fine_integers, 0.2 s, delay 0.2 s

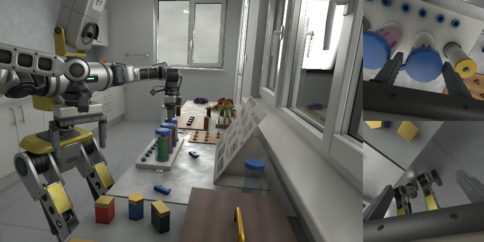R 361 -240 181, 0 0 -100, -30 -95 0, 110. L 323 290 146, 0 0 -100, -38 92 0, 69. Base. Camera 895 -660 420, -46 85 -24, 87 49 3
36076,-23959,18105,-31039,4725,39,11000,32287,28952,14596,-6114,30795,39,6934,0,0,0

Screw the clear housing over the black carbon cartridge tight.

36069,-23956,18110,-31040,4724,39,11000,32332,28985,14596,-18732,25196,39,6934,-14,3,1
